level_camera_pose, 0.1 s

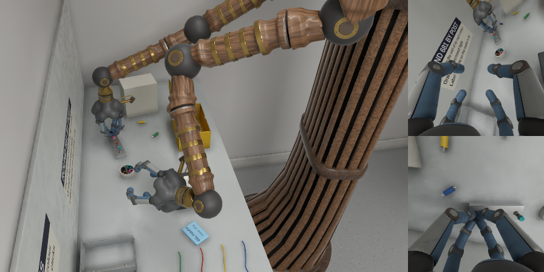R -359 1049 1219, 0 100 0, -29 0 -96, 7, tips 0 -14 178, 13 0 179, 0 13 178, -14 0 178. L -156 901 798, -73 37 58, 63 4 77, 79, tips 0 50 179, 50 0 179, 0 -49 179, -50 0 179. Base. Camera 1100, 3 65 76, 100 -5 0
R410762555500600500471500404007t500500500i500500500m500500500r500500500 L461725449427537558563504577079t500500500i500500500m500500500r500500500 B500500500

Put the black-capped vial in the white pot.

R410762555500600500471500404000t500508496i488500493m500489494r512500493 L461725449427537558563504577080i501500500r499500500
